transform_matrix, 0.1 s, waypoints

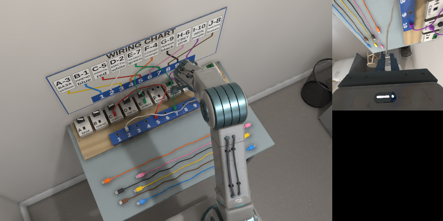R 501 -191 224, -18 -46 -87, 96 -26 -6, 14. Base. Camera 41 237 1358, 39 -20 -90, -44 -90 1
matrix: 0.201 0.963 -0.181 0.501 0.850 -0.263 -0.455 -0.191 -0.486 -0.062 -0.872 0.224; gripper: 0.014
base: 0.000 0.000 0.000

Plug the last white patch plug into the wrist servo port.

matrix: 0.182 0.974 -0.135 0.536 0.936 -0.214 -0.280 -0.142 -0.301 -0.075 -0.951 0.284; gripper: 0.000
base: 0.000 0.000 0.001
